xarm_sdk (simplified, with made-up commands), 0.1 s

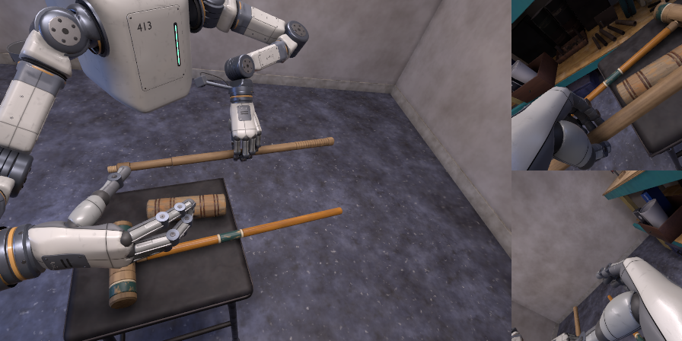R 443 -256 943, -26 96 -8, 97 25 -5, 94, tips 15 -8 124, 21 102 125, 4 101 125, -12 102 122, -27 99 105. L 318 56 726, 1 -4 -100, -84 55 -3, 21, tips 15 -28 125, 21 -64 126, 3 -64 125, -12 -64 121, -28 -61 110. Camera 671 -355 1245, -38 56 -73, 75 66 12
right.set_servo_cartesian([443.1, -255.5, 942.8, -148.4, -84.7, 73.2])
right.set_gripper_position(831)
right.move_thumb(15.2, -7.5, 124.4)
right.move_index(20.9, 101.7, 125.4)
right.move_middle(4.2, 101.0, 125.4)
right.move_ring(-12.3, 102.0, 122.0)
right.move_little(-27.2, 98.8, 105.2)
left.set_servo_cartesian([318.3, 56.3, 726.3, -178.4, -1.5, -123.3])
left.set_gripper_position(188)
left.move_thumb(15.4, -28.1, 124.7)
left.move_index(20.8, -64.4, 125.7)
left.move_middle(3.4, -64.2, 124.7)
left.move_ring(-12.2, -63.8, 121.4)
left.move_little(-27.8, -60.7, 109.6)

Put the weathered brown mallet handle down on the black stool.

right.set_servo_cartesian([446.6, -261.6, 955.3, -152.8, -89.1, 79.2])
right.set_gripper_position(832)
right.move_thumb(15.3, -7.2, 124.5)
right.move_index(20.8, 101.0, 125.8)
right.move_ring(-12.3, 101.7, 122.0)
right.move_little(-27.6, 100.6, 104.2)
left.set_servo_cartesian([297.8, 18.4, 714.9, -177.8, -1.7, -125.0])
left.set_gripper_position(58)
left.move_thumb(16.3, -58.4, 113.6)
left.move_index(20.7, -46.9, 119.6)
left.move_middle(4.4, -56.0, 121.8)
left.move_ring(-11.9, -59.6, 120.2)
left.move_little(-27.9, -60.7, 109.6)
